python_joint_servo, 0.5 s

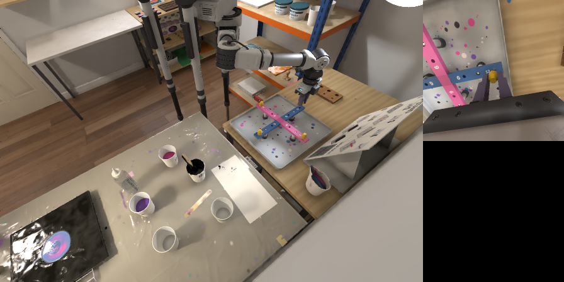R joints 68 102 -95 106 -79 82 -119, 709 -127 102, -1 0 -100, 42 91 0, 19. Torso joints 558. Base. Camera 750 -942 774, -37 48 -79, 85 51 -9
arm.servo_j([1.190, 1.788, -1.665, 1.858, -1.379, 1.423, -2.070])
arm.gripper.move(0.019)
torso.move(0.558)
base.move(0.000, 0.000, 0.000)

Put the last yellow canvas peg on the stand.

arm.servo_j([1.186, 1.774, -1.680, 1.861, -1.399, 1.405, -2.063])
arm.gripper.move(0.000)
